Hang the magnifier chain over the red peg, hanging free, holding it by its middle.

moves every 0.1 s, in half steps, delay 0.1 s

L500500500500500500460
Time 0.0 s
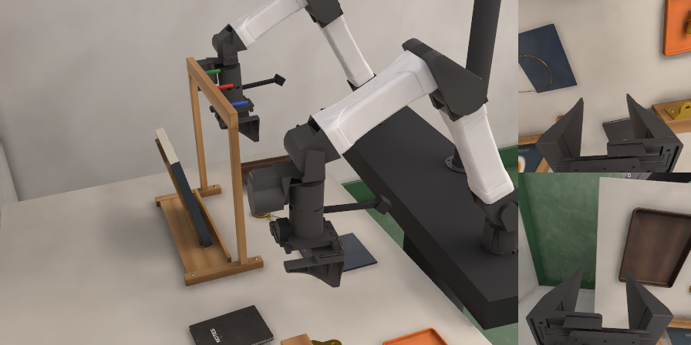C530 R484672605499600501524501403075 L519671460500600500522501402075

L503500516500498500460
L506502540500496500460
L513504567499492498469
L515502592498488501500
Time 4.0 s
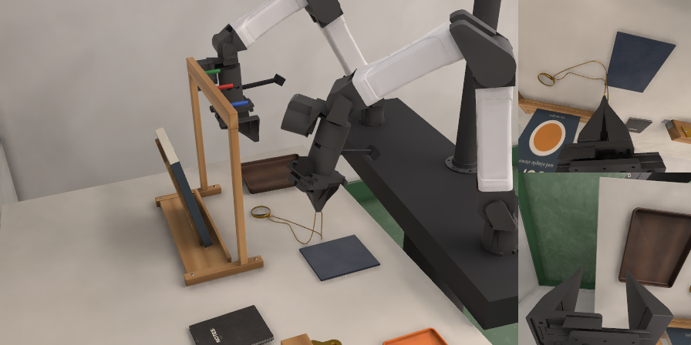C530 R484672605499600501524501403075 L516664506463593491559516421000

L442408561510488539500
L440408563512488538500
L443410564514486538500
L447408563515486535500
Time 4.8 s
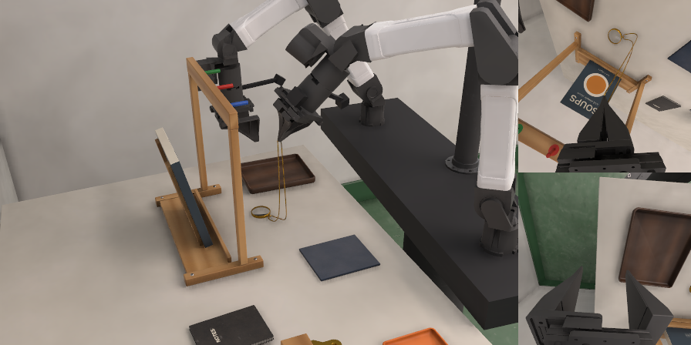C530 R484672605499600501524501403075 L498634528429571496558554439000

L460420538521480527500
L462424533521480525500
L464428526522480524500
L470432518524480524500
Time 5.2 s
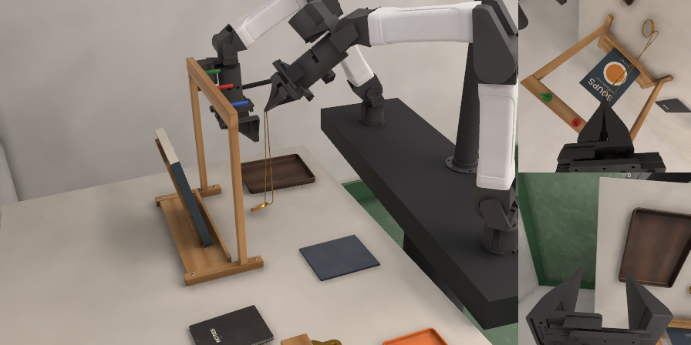C530 R484672605499600501524501403075 L491620533420559495555570455000

L476436512524478524500
L484436503524478522500
L490432495524476524500
L493430490527476525500
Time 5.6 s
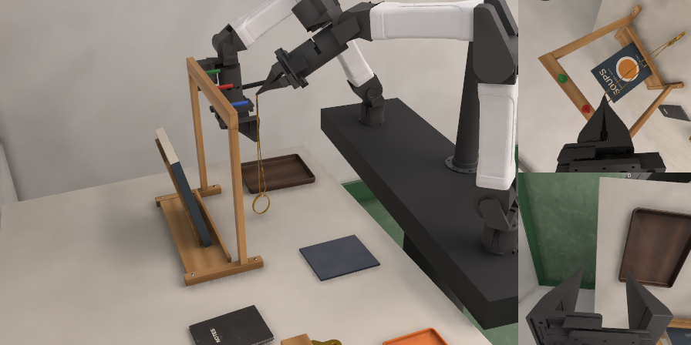C530 R484672605499600501524501403075 L488612534415552490552581473000

L496428489527476525500
L498438486524478522500
L498450486521482519500
L497460490516486516500
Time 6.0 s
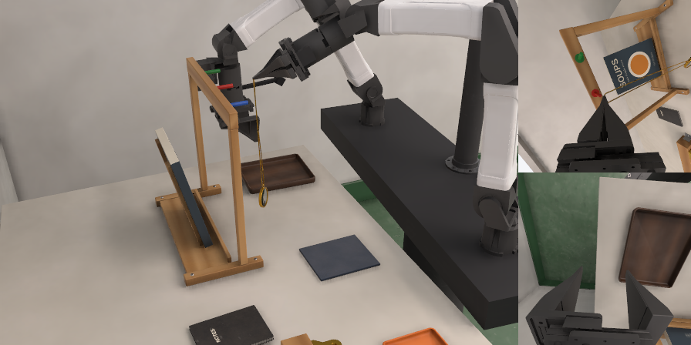C530 R484672605499600501524501403075 L487603531411543485544589492000

L500468494512490511500
L501476496509494508500
hold
hold
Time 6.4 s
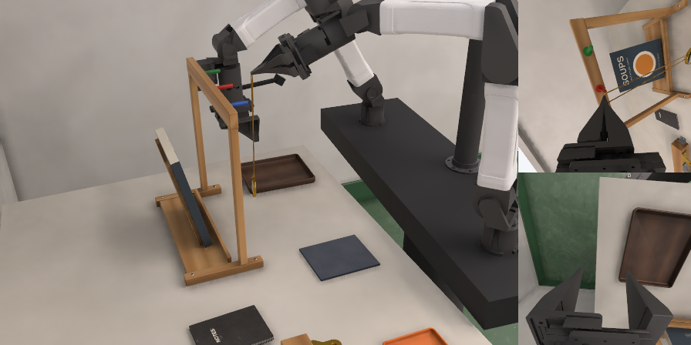C530 R484672605499600501524501403075 L487602531411541483542591497000

hold
hold
hold
hold
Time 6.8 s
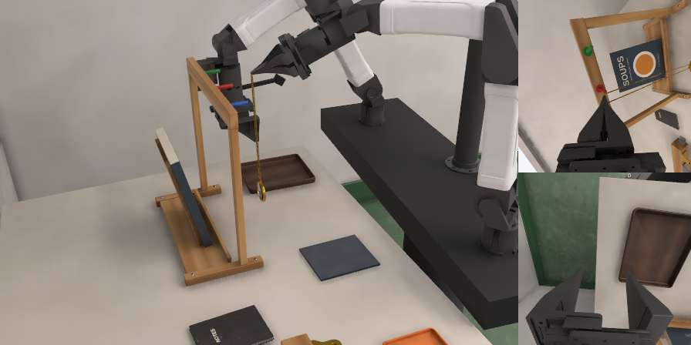C530 R484672605499600501524501403075 L487602531411541483542591497000

hold
hold
hold
hold
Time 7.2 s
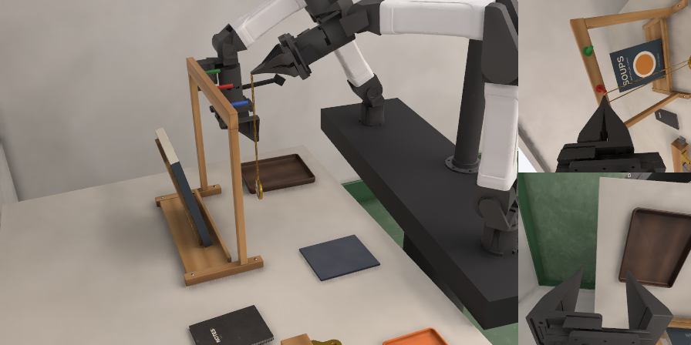C530 R484672605499600501524501403075 L487602531411541483542591497000

hold
hold
hold
hold
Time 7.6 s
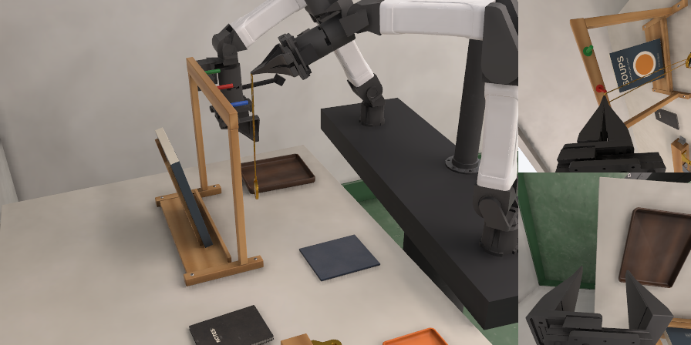C530 R484672605499600501524501403075 L487602531411541483542591497000

hold
hold
hold
hold
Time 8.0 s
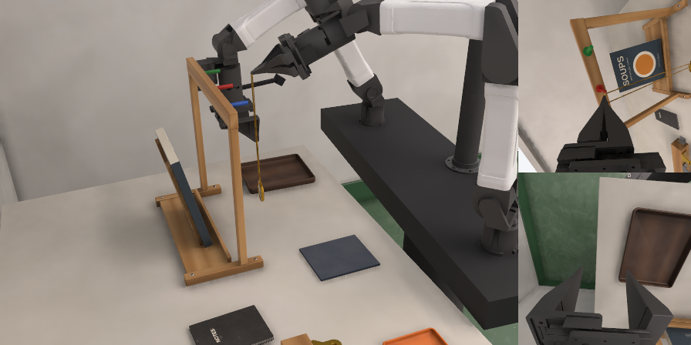C530 R484672605499600501524501403075 L487602531411541483542591497000

hold
hold
hold
hold
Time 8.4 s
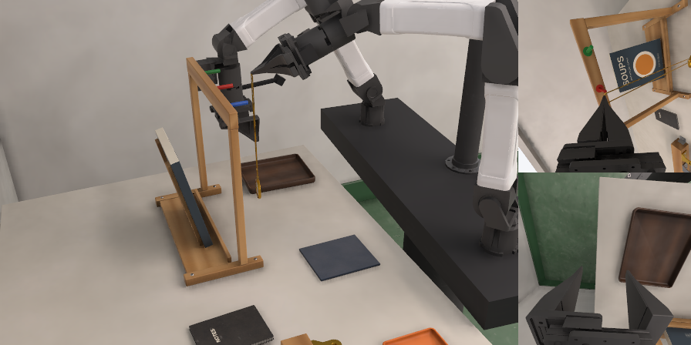C530 R484672605499600501524501403075 L487602531410541483542591497000

hold
hold
hold
hold
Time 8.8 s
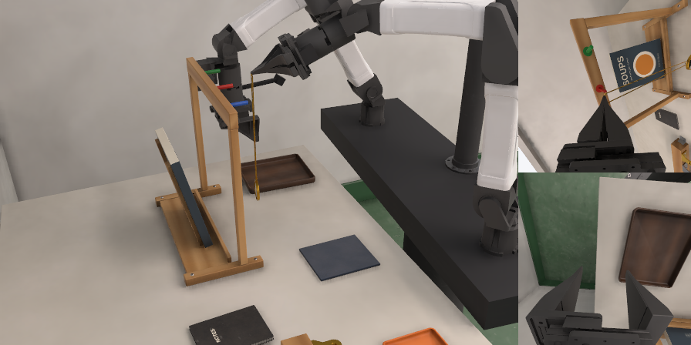C530 R484672605499600501524501403075 L487602531410541483542591497000

hold
L489486493
L477490486
L464494486
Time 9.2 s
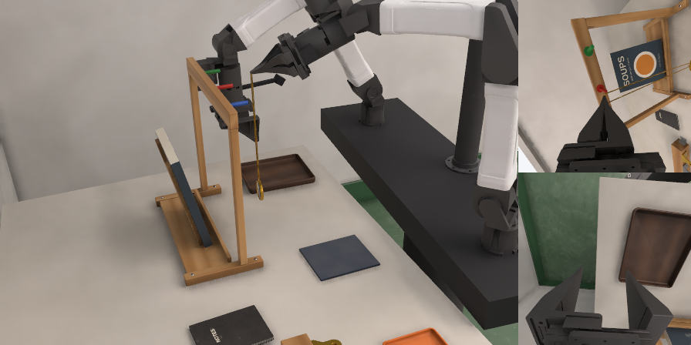C530 R484672605499600501524501403075 L485601530410540483541591498000

L455502483
L451506486
L455502489
L457494491
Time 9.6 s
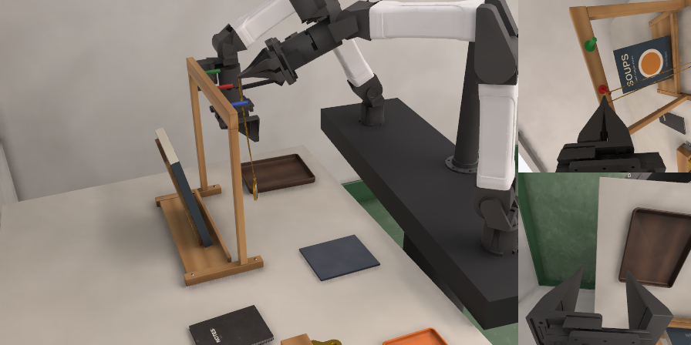C530 R484672605499600501524501403075 L477603526410541483542591498000

L457488491
L465486482
L475490474
L489498472
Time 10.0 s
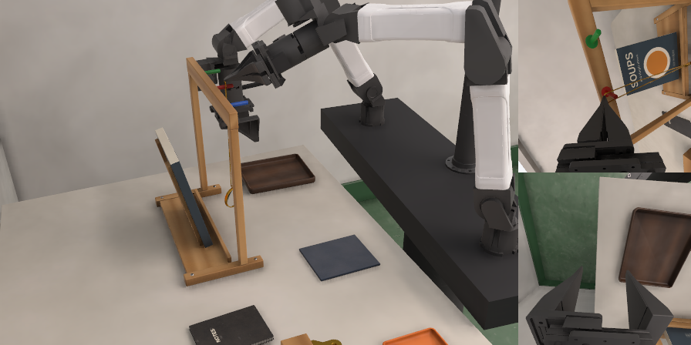C530 R484672605499600501524501403075 L473602523410540483541591498000

L501506477
L510514484
L510508491
hold
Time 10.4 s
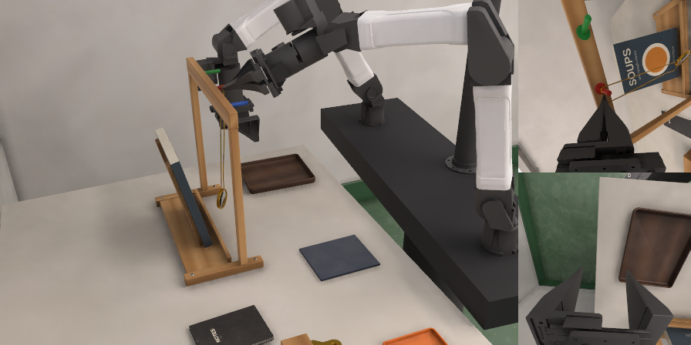C530 R484672605499600501524501403075 L473606521410540483541591499000

hold
hold
hold
hold
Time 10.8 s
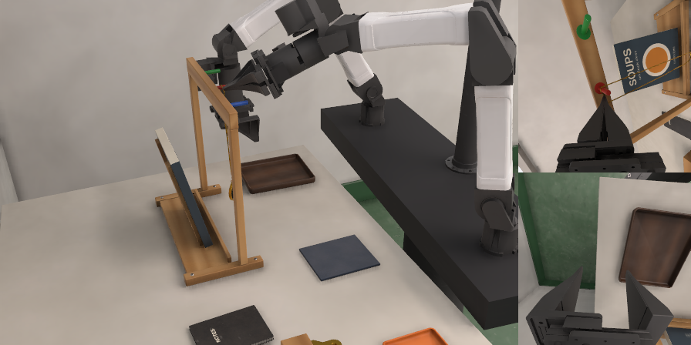C530 R484672605499600501524501403075 L473606521410540483541591499000

hold
hold
hold
hold
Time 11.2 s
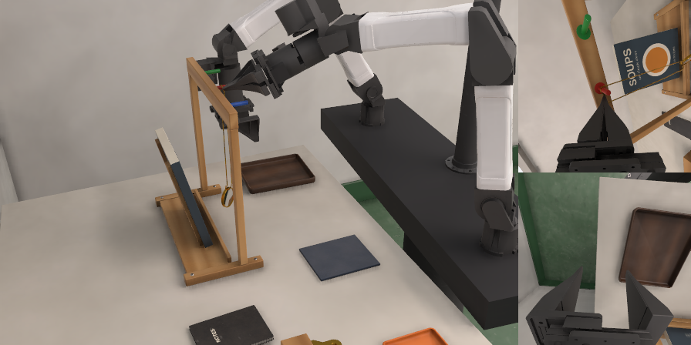C530 R484672605499600501524501403075 L473606521410540483541591499000

hold
hold
hold
hold
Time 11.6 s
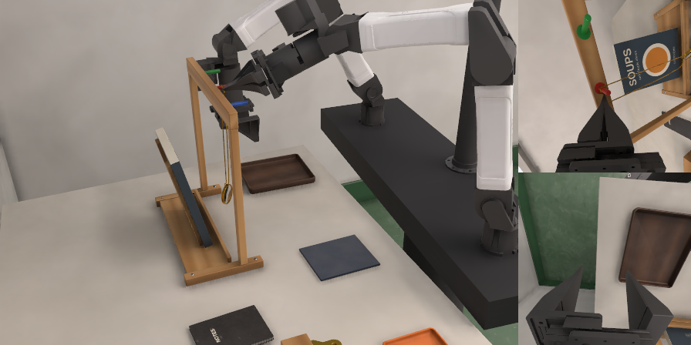C530 R484672605499600501524501403075 L473606521410540483541591499000

hold
hold
hold
hold
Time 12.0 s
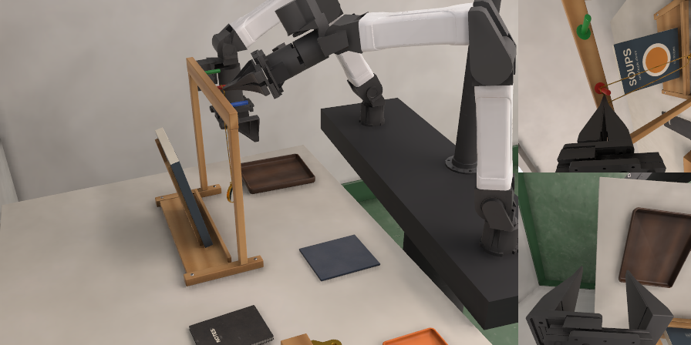C530 R484672605499600501524501403075 L473606521410540483541591499000

hold
hold
hold
hold
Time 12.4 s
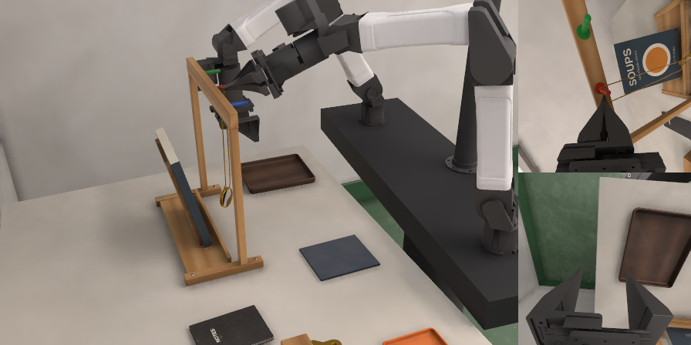C530 R484672605499600501524501403075 L473606521410540483541591499000

hold
hold
hold
hold
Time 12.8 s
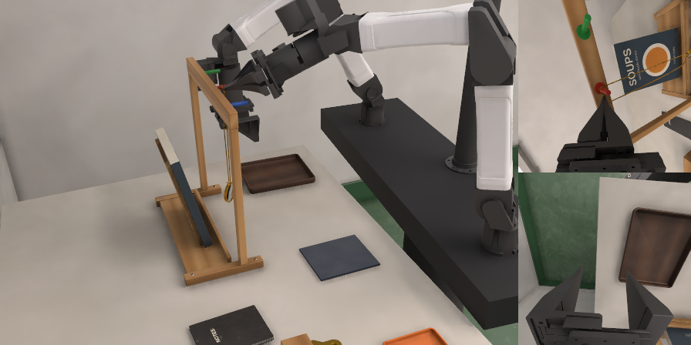C530 R484672605499600501524501403075 L473606521410540483541591499000

L505494494499500503530
hold
hold
hold
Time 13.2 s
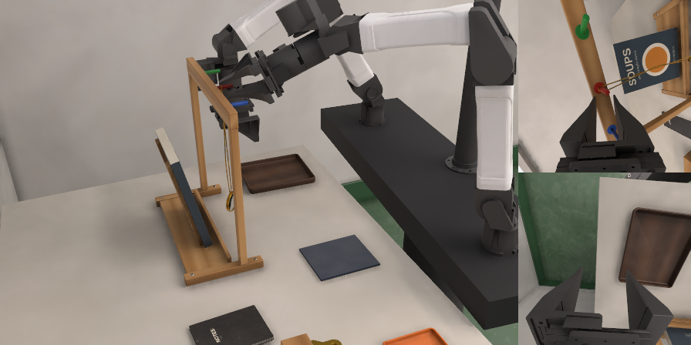C530 R484672605499600501524501403075 L473606521410540483540591498030

L505492496
L516492499
L530492503
L550488511
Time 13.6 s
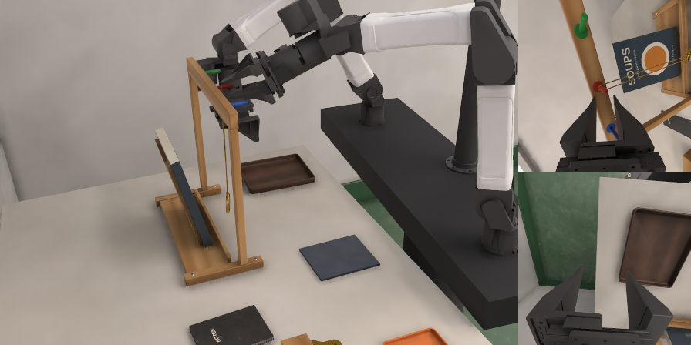C530 R484672605499600501524501403075 L476606521410539483540591498030

L570488522
L588494527
L590500526
L578504519
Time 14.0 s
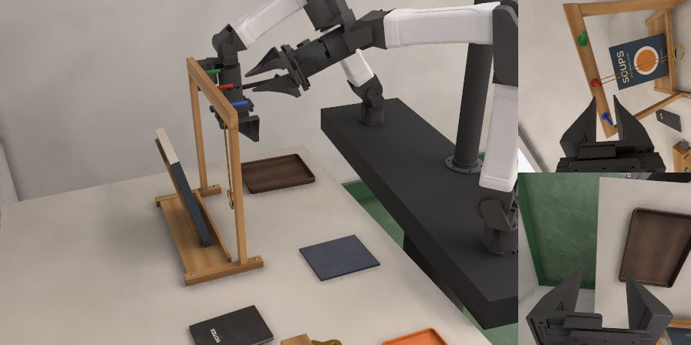C530 R484672605499600501524501403075 L490605526409538484539592498030

L554504510
L530504503
hold
hold
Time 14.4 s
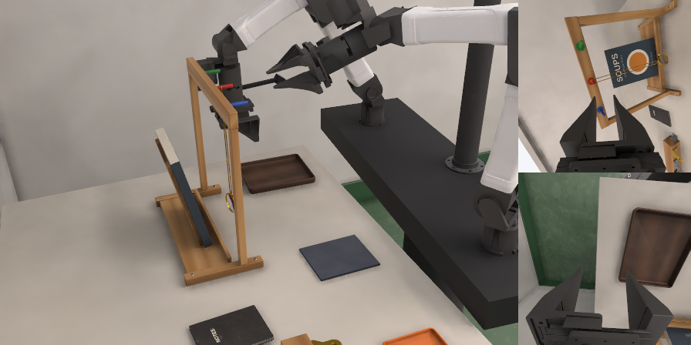C530 R484672605499600501524501403075 L496605528409539484539592498030

hold
hold
hold
hold
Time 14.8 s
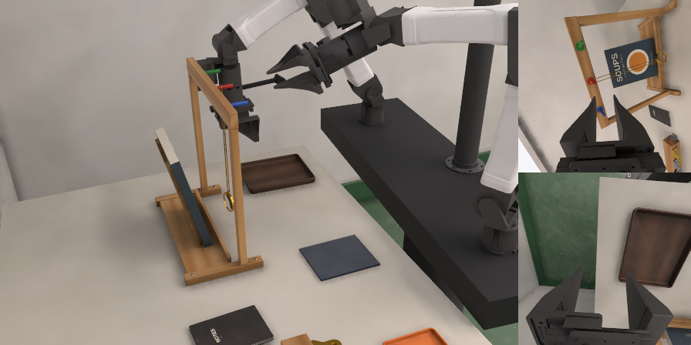C530 R484672605499600501524501403075 L496605528409539484539592498030

hold
hold
hold
hold
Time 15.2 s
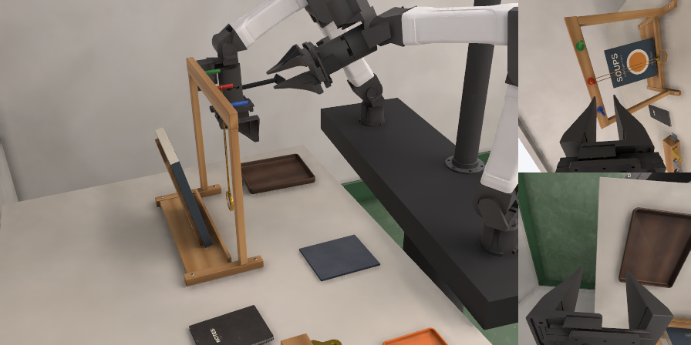C530 R484672605499600501524501403075 L496605528409539484539592498030

hold
hold
hold
hold
hold
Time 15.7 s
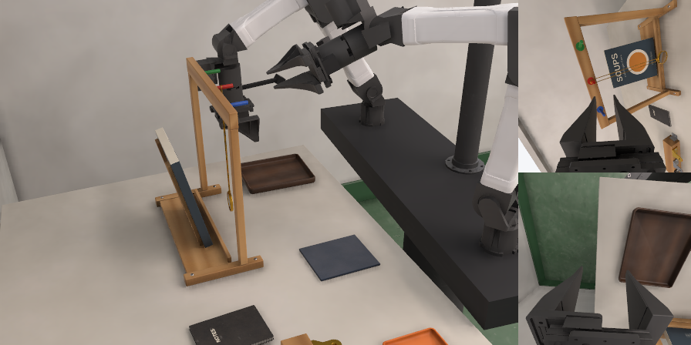C530 R484672605499600501524501403075 L496605528409539484539592498030

hold
hold
hold
hold
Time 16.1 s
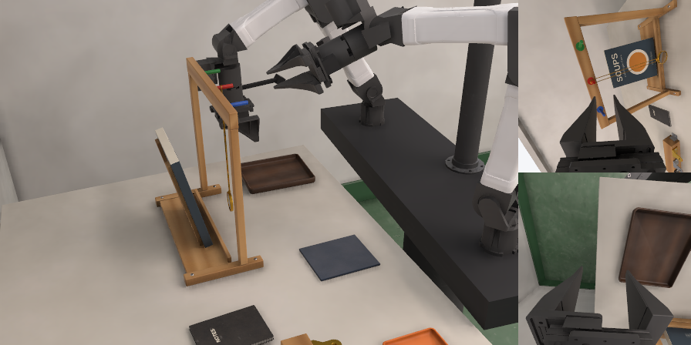C530 R484672605499600501524501403075 L496605528409539484539592498030

hold
hold
hold
hold
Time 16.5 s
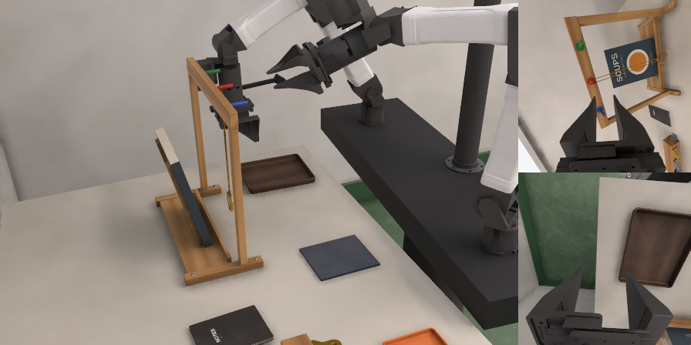C530 R484672605499600501524501403075 L496605528409539484539592498030

hold
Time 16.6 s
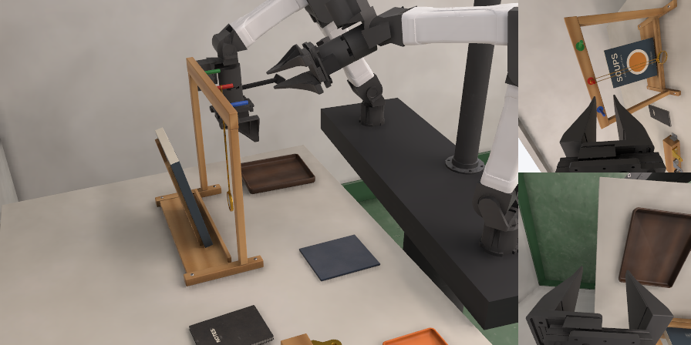C530 R484672605499600501524501403075 L496605528409539484539592498030

hold
hold
hold
hold
hold
L507500496
done
